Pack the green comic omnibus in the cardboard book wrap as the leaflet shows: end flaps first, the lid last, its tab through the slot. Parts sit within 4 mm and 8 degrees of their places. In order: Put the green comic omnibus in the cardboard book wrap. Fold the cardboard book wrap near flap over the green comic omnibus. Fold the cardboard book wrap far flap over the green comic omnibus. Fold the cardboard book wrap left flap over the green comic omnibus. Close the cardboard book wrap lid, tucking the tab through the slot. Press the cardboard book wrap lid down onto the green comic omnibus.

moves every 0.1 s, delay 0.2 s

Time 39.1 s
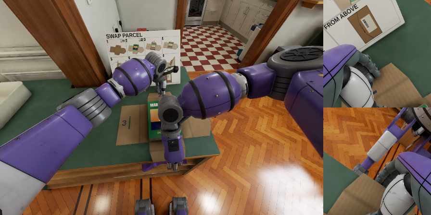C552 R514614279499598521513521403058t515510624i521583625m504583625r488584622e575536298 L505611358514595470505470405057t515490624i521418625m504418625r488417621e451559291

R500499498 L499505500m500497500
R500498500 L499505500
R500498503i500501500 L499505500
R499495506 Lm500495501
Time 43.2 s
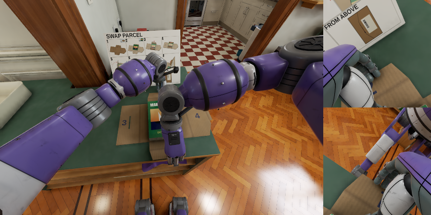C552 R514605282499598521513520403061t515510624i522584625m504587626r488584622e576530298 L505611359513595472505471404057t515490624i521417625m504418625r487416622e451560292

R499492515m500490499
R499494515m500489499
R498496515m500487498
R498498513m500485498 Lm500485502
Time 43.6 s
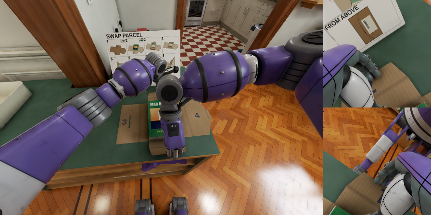C552 R514601287499598520513520403062t515510624i521583625m504591626r488584622e576528298 L505611359513595472505471404058t515490624i521417625m504416625r487416622e451560292

Rm500484498
Rm500484498 Lm500488502
Rm500494500 Lm500489502
Rm500505501 Lm500489502
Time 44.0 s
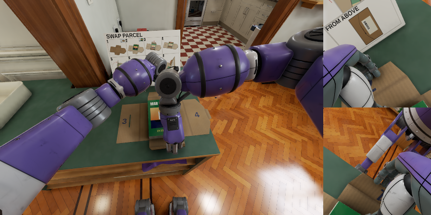C552 R513599290499598520513520403056t515510624i521583625m504579624r488584622e576527298 L505611359513595473505472404059t515489624i521417625m504414625r487416622e451559292

R501501492m500508502 Lm500489502
R503503476 Lm500490502
R504509469
R503518476e499508500 Lm500491502
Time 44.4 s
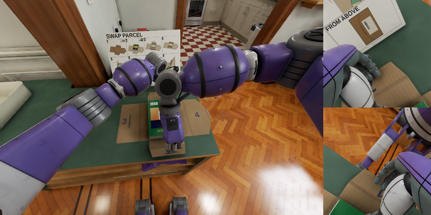C552 R513600289499598521513521403057t515510624i521583625m504580625r488584622e576527298 L505611359513595473505472404059t515490624i521417625m504414626r487416622e451559292

R502519488
R501511496 Lm500492502
Lm500492502
Lm500493502
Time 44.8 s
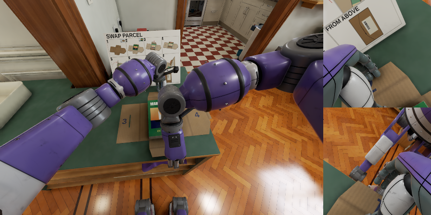C552 R515606279500598521513521403058t515510624i521583625m504583625r488584622e576530298 L505611359513595473505472404059t515490624i521417625m504415626r487416622e451559292

hold
R502502504t500495500i500505500m500505500r500505500
R506505509t500489500i500510500m500511500r500510500 Lm499494502
R509506513t500484500i499514500m500516500r500514500
R511506515t500483499i500516500m500518500r500516500 Lm499495502
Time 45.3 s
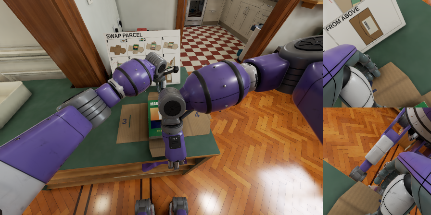C552 R515607279499598521513521403062t515508624i521586625m504585625r488587622e577531297 L505611359513595473505472404058t515490624i521417625m504415626r487416622e451559291

R511506515t500483496i500517496m500518497r500515498
R511506515t500483493i500517493m500517494r500516495
R508505515t500483491i500518490m500514492r500516492 Lm500496502
R505504515t499486492i500514491m500513491
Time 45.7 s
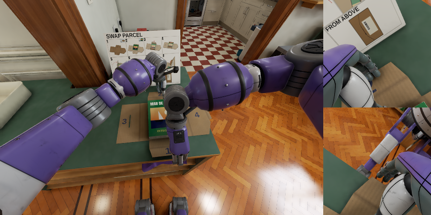C552 R520609285499598521513521403096t515487622i521606623m504607624r487606621e581532296 L505611359513595473505472404058t515490624i521417625m504415626r487416622e451559291

R503503512t498492495r500510493
Rt500496498m500505497
Rt501499499 Lm499496501
Lm499497501
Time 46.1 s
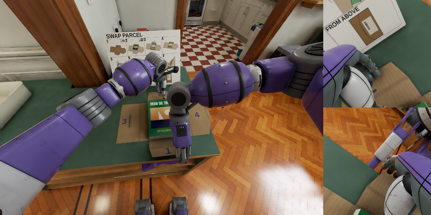C552 R522611290499598521513521403096t514472614i521622614m504622615r487621612e582532295 L505611360513595473505472404058t515490624i521417625m504416626r487416622e451559291

hold
R500500503
R501500506 L500509496
R501500508 Lm500498502
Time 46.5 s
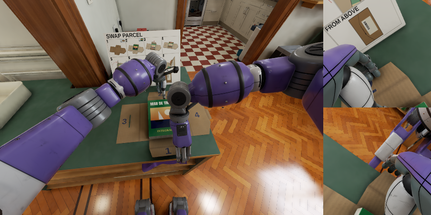C552 R522611290499598521513521403096t515471613i521623613m504623615r487624610e582532295 L505611359513595473504472404058t515490624i521417625m504415625r487416622e451559291

R500499509
R499496510 L499509496m500499502
R498492512
R498490515
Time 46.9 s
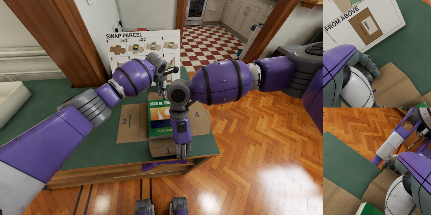C552 R522610294500598521513521403096t515471613i522623613m504623615r487624610e582532296 L505611359513595473505472404058t515490624i521417625m504416625r487416622e451560291

R498489517i499498501r500499501 Lm499500502
R498490517
R498491517r500497502
R498495513i498497502
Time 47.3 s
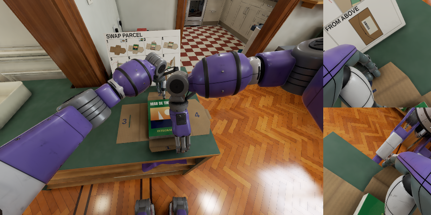C552 R522605300499598520513520403096t515471613i522624612m504623614r487626609e581530296 L505611360513595473504472404058t515490624i521417625m504415625r487416622e450560291

Rr501496502 Lm500501503
Rr501496502
Ri497496502
Ri497496502m500499500r500497502 Lm500501502
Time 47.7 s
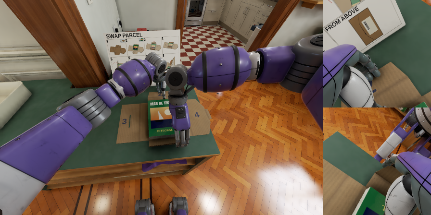C552 R521604302499598520513520403096t515471613i522624613m504624614r488624610e580529297 L505611360513595473504472404058t515490624i521417625m504416626r487416622e450560291

R499503503
R499505504i497496502m501498500r500497502 L500510497m499502501
R498507506 L500510498
R498508507i497495502 L499509499
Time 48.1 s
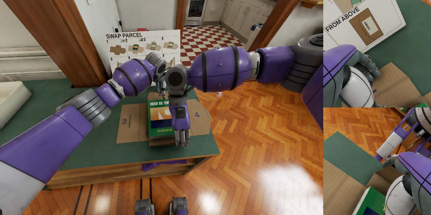C552 R521604303499598520513520403096t515471613i522624613m504624614r487623611e580529297 L505611360513595473505473404058t515490624i521417625m504416626r487416622e451560291

R499507506m500499501r500499501 L499509500
R499504504i498496502 L499508501
R500502498 L499506501
R501500490i499496503r501500500e503496499 L499504503m500497502
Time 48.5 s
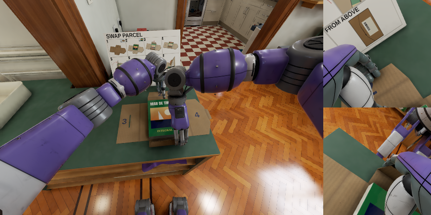C552 R521606304499598520513520403096t515471613i520623613m505623614r488622612e579530297 L505612361513595473504472404056t515490624i521417625m504420625r487417621e452559292

R502501483r500501499e505496498 L498502504m500495502
R502503478i500498502m499500500r500502499 L498498505m500493502
R502504478m500501500 L495492506i499499500m500491501r501499500
R502502482i501500500r500501499 L492486506m500492500
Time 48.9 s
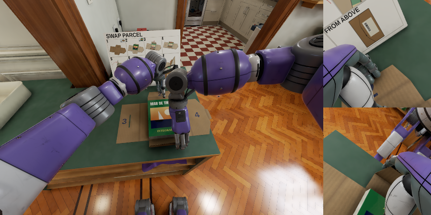C552 R522606298499598521513521403096t515471613i519619615m504622615r488623611e581529296 L505611362513595471505470405055t515490624i521418625m504421626r487417622e454557292

R501500488i501501499 L487484507m500498499e492488504
R501499494i501503498 L484486509m500502499
R500499498i501503498 L485491509r499500500
hold
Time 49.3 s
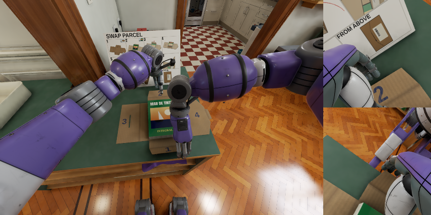C552 R522607292499598521513521403096t515471613i520620615m504623615r488624611e582530295 L500605365514595471505470405058t515489624i521417625m504415626r488417621e451553294

hold
hold
hold
hold
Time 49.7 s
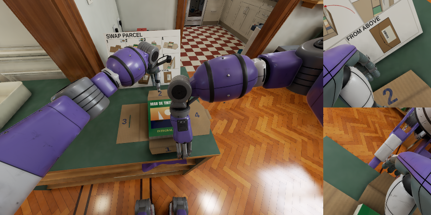C552 R522607292499598521513521403096t515471613i521622613m504623615r488624610e582529295 L498605366514595470505470405057t515490624i521417625m504416626r487417621e451552294

R500500499
L501501500
hold
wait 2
R499501505503499500500t500495495i500506495m500506495r500506495 L487512493502498501500
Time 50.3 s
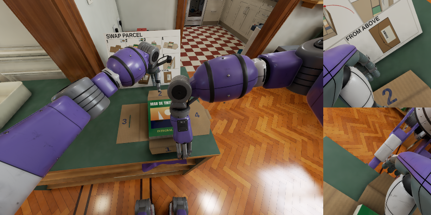C552 R522607292499598521513521403096t515471613i521622613m504623615r488624610e583529295 L498605366514595470505470405057t515490624i521417625m504416626r487417621e451553294

R498501509506498500500 L477523486503496502500
R497502511505499500500t500495495 L481520483504496502500
R498501512503500500500 L495507484504497502500
R499499511 L502499485504498501500
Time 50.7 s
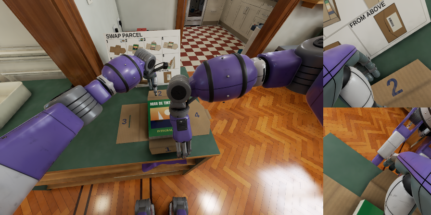C552 R522607295499596526514526405096t515466608i521628609m504629610r488629606e582529296 L492611362513596475509474404057t515490624i520417625m504416626r487417621e442559290

R499495510 L502495487504499501500
R498493509501500500500 L501493488503499500500i501500500
R499494509502500500500 L501492489503500500500
R499495509503500501500 L500494490502501500500
